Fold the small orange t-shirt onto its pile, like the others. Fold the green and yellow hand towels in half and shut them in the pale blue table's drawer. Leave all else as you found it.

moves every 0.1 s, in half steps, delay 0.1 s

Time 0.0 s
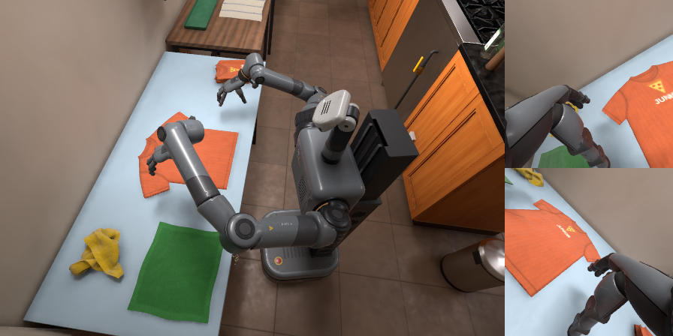C557 R481727491499600500400499492096t517487622i529606624m506607625r482607621e583723495 L430705384500600500600500509096t517513622i529394623m506393625r482393621e496669307

hold
R506496519500510500500
R512492551500524500500
R518490570500532500500
R519488574500534500500
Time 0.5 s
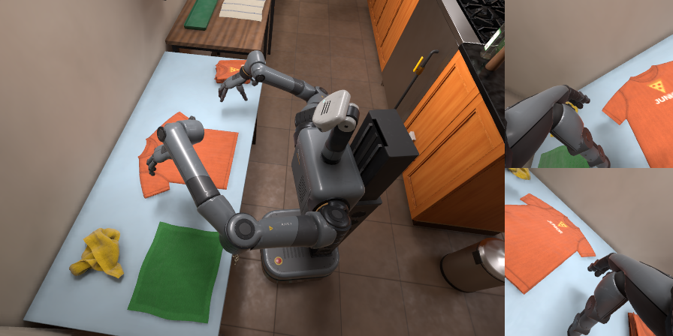C557 R483726500499600500400499507096t517487622i529606624m506607625r482607621e585723494 L430705384500600500600500509096t517513622i529394623m506393625r482393621e496669307

R517488575500536500500
R517488575502536499500
R517488575502536499500
R519488574502536499500
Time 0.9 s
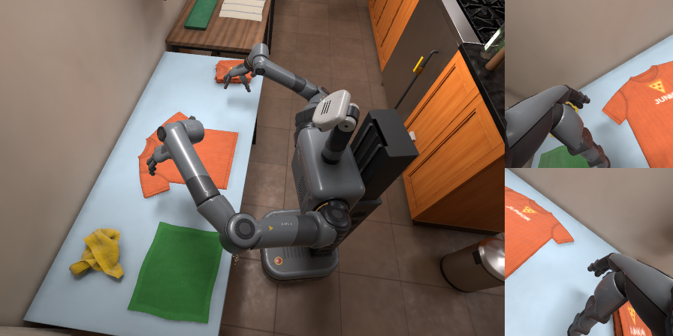C557 R487723517499600500406500533096t517487622i529606623m506607625r482607621e586722494 L430705384500600500600500509096t517513622i529394623m506393625r482393621e496669307

R519488574500534500500e502482506
R517488575500534500500
R517488575502536499500
R517488573502536499500
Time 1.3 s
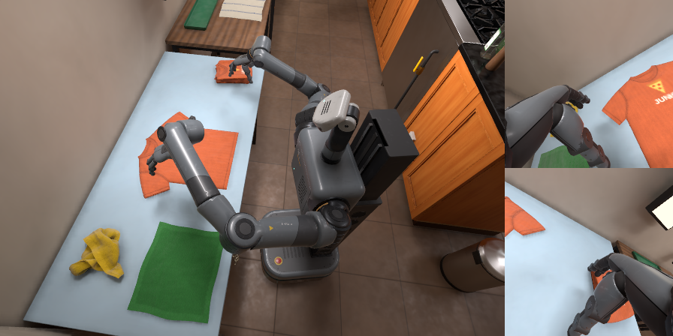C557 R492721533500600499418500557096t517487622i529606623m506607625r482607621e585719496 L430705384500600500600500509096t517513622i529394623m506393625r482393621e496669307

R517488575502536499500
R519488574502534499500
R519488574502534499500
R517488573502536499500e487472512
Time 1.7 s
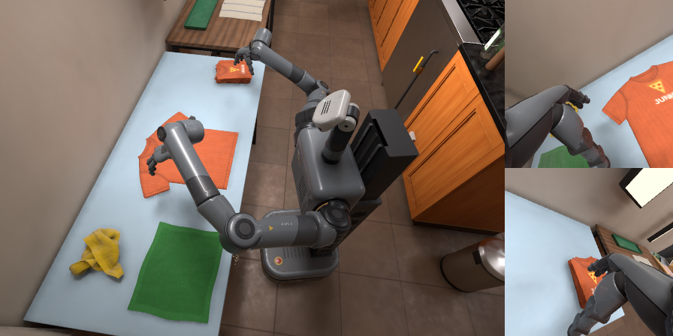C557 R496718550500600500436500577096t517487622i529606623m506607625r482607621e582715498 L430705384500600500600500509096t517513622i529394623m506393625r482393621e496669307

R517488573500536500500
R517488573502534499500
R514490555503526501500
hold
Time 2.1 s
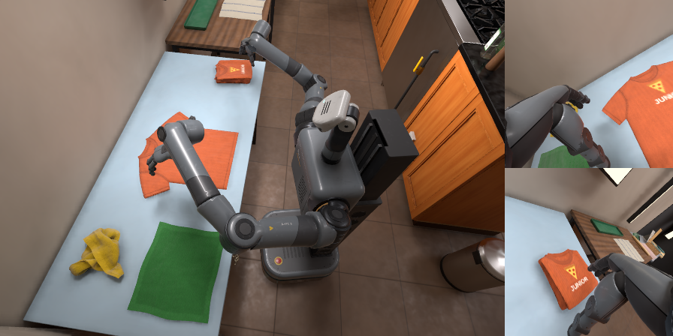C557 R499716565500600499457501590096t517487622i529606623m506607625r482607621e578709500 L430705384500600500600500509096t517513622i529394623m506393625r482393621e496669307

R502498504
hold
hold
R499496498 L500496500
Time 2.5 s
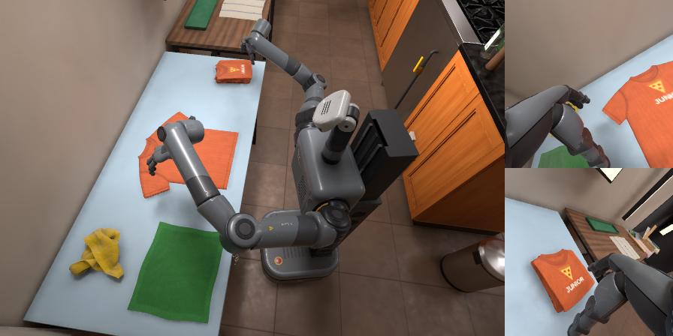C557 R499716565500600500458500591096t517487622i529606623m506607625r482607621e578709500 L430705384500600500600500509096t517513622i529394623m506393625r482393621e496669307

R500484500e502480499 L500484500e500482500
R500466500e502462499 L502466499e500466500
R501454497e498456501 L502454499e500456500
R501446497e496454502 L501446497e501454502
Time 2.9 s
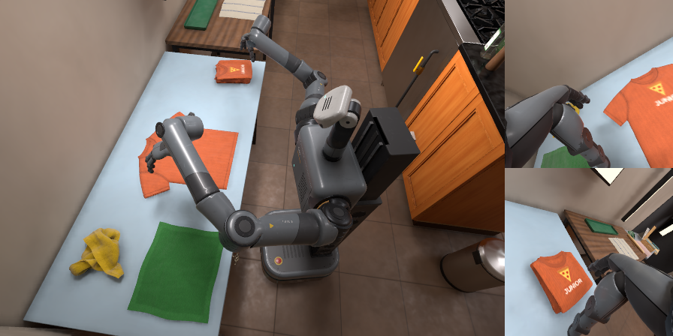C557 R499709565500600500458500591096t517487622i529606623m506607625r482607621e578703500 L430698384500600500600500509096t517513622i529394623m506393625r482393621e496663307

R500450500e496456502 L500452500e501456502
R500458500e498458501 L500458500e500460500
R500462500e500460500 L500460500e500458500
R502460499e500458500 L500460500e500458500
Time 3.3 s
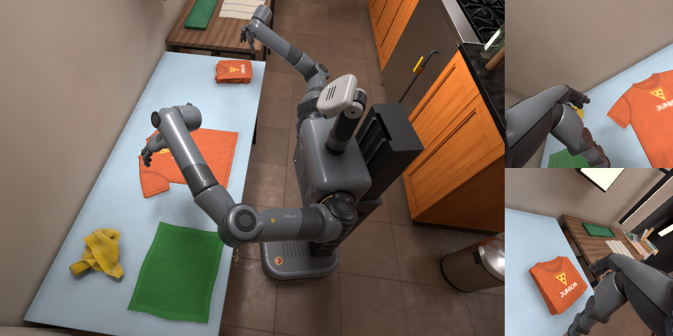C557 R499698565500600500458500591096t517487622i529606623m506607625r482607621e578693500 L430687384500600500600500509096t517513622i529394623m506393625r482393621e496653307

R502458499e500458500 L500458500e500458500
R500460500e500458500 L500462500e500460500
R500472500e504464498 L500472500e499466498
Le499482498
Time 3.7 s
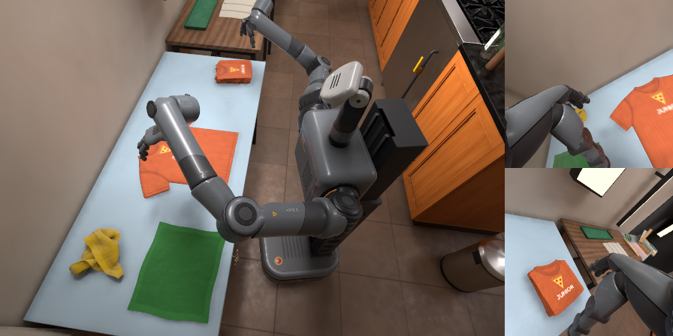C557 R499691565500600500458500591096t517487622i529606623m506607625r482607621e578685500 L430680384500600500600500509096t517513622i529394623m506393625r482393621e496645307

hold
hold
hold
hold
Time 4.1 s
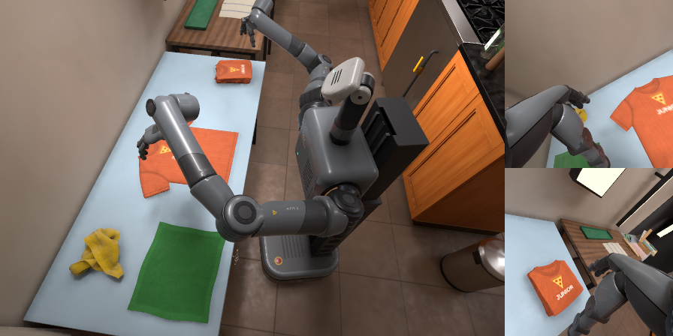C557 R499691565500600500458500591096t517487622i529606623m506607625r482607621e579684500 L430680384500600500600500509096t517513622i529394623m506393625r482393621e496644307

hold
R497498499
R493500499503496501500
R484500498505492502500
R477500496510490503500
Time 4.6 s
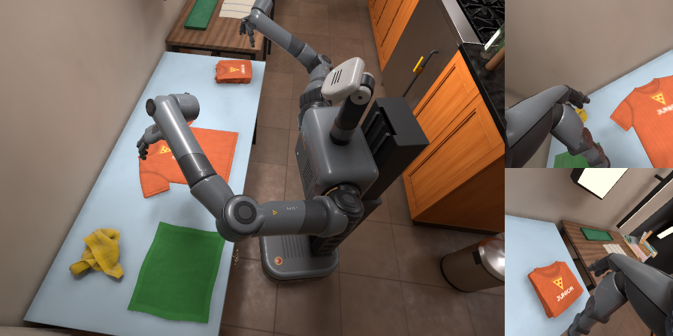C557 R498691565499600502455498589096t517487622i529606623m506607625r482607621e578685500 L430680384500600500600500509096t517513622i529394623m506393625r482393621e496644307

R469500493513486506500e504496500
R461502490514480507500e508496499
R453502485516476508500e506504498
R444502479519472510500e504504498
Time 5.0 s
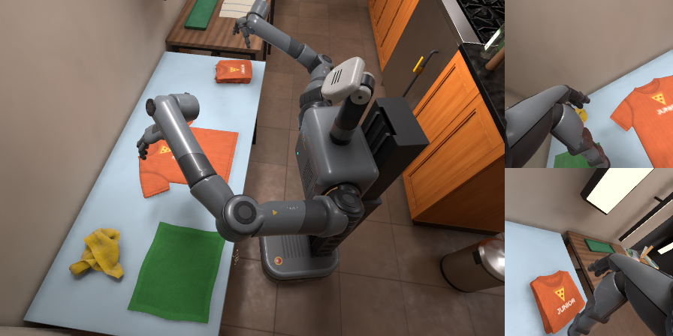C557 R489691563493599512443486581096t517487622i529606623m506607625r482607621e580685500 L430680384500600500600500509096t517513622i529394623m506393625r482393621e496644307

R437502474522468511500e506506498
R433502462523466514500e507506497
R430502451524462516500e509506496
R428502439524456516500e509506496
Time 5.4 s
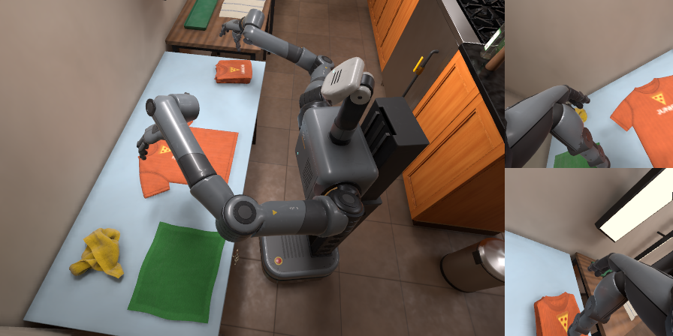C557 R474691556479594526427467560096t517487622i529606623m506607625r482607621e581685499 L430680384500600500600500509096t517513622i529394623m506393625r482393621e496644307

R424502425525452518500e509506496
R425502410524450523500e511506495
R430502392523446525500e513506495
R440500378522444528500e517508493
